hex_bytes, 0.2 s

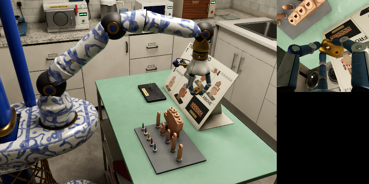R 240 515 864, 1 100 -1, 71 1 70, 30, tips 0 -14 145, 29 16 146, -18 10 146. Base. Camera 715, 0 52 86, 100 -1 0

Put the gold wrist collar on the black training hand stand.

92E91E8397FE7EBB42E5B8007F27FF81680E80A800800800800800800
